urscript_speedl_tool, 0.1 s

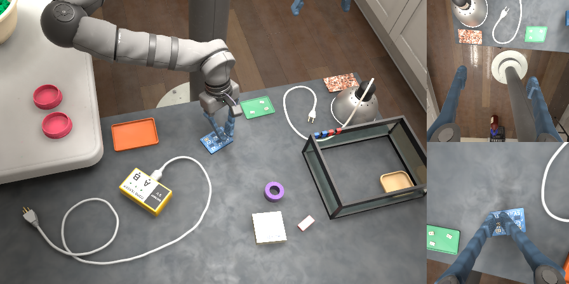R 73 920 571, 16 96 -21, -80 0 -60, 7. L 313 681 821, 0 100 0, -99 0 -16, 124. Camera 959, 4 86 51, 100 -4 0

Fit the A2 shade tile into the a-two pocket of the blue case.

speedl(in_tool([-0.003, 0.024, 0.023, -0.02, 0.00, 0.07]), a=5) # right
rq_move(242) # right
speedl(in_tool([0.000, 0.000, 0.000, 0.00, 0.00, 0.00]), a=5) # left
rq_move(0) # left
